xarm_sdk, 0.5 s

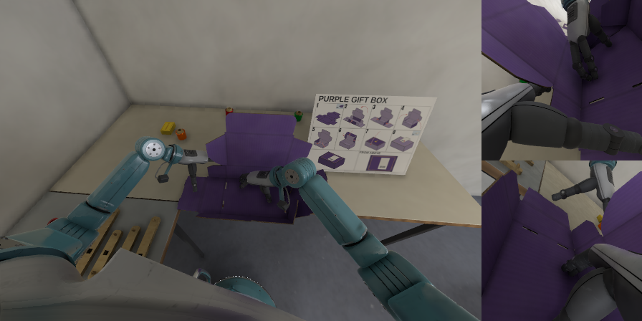R 450 58 795, 1 3 -100, 25 97 3, 96, tips 15 -13 123, 21 105 124, 4 108 125. L 463 261 824, 10 -12 -99, -66 73 -16, 96, tips 78 10 106, 27 -139 101, 4 -153 102. Base. Head 17 50. Camera 150 22 1334, 61 19 -77, 30 -96 0
right.set_servo_cartesian([449.8, 58.4, 794.8, 178.4, 0.2, 165.4])
right.set_gripper_position(850)
right.move_thumb(15.2, -12.7, 122.8)
right.move_index(21.1, 105.0, 124.5)
right.move_middle(4.1, 108.0, 124.9)
left.set_servo_cartesian([463.0, 260.6, 824.3, -170.9, -0.2, -138.1])
left.set_gripper_position(850)
left.move_thumb(77.9, 10.5, 106.3)
left.move_index(26.5, -138.7, 101.3)
left.move_middle(4.4, -153.5, 101.9)
base.move(0.0, 0.0, 0.0)
head.move(17.2, 50.0)

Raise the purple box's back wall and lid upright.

right.set_servo_cartesian([447.7, 57.2, 786.2, 179.8, -0.1, 165.5])
right.move_thumb(16.1, -10.2, 123.9)
right.move_index(21.1, 106.3, 124.3)
right.move_middle(4.1, 106.4, 125.9)
left.set_servo_cartesian([464.0, 259.5, 813.8, -169.2, 0.2, -138.3])
left.move_thumb(41.5, 14.1, 120.1)
left.move_index(25.4, -148.4, 89.7)
left.move_middle(4.4, -152.8, 102.6)
base.move(-0.1, -0.2, 0.0)
